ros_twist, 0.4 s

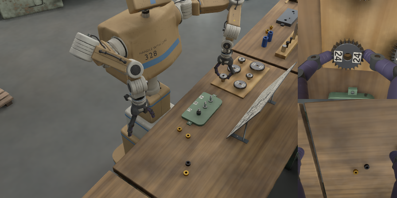R 316 -354 237, 0 0 -100, 0 100 0, 126, tips 0 -74 146, 0 74 147. L 284 350 57, 0 -1 -100, 98 20 0, 44, tips 0 31 145, 0 -30 146. Base. Camera 1055 -968 1308, -54 49 -69, 71 70 -6

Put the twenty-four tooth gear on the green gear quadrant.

right_twist: {linear: {x: -0.001, y: 0.001, z: 0.001}, angular: {x: 0.00, y: 0.00, z: 0.00}}
right_gripper: {position: 0.126}
right_thumb: {thumb_x: 0.000, thumb_y: 0.000, thumb_z: 0.000}
right_index: {index_x: 0.000, index_y: 0.000, index_z: 0.000}
left_twist: {linear: {x: 0.031, y: -0.140, z: 0.084}, angular: {x: 0.00, y: 0.00, z: 0.00}}
left_gripper: {position: 0.029}
left_thumb: {thumb_x: 0.000, thumb_y: 0.000, thumb_z: 0.000}
left_index: {index_x: 0.000, index_y: 0.000, index_z: 0.000}
cmd_vel: {linear: {x: 0.000, y: 0.000}, angular: {z: 0.000}}
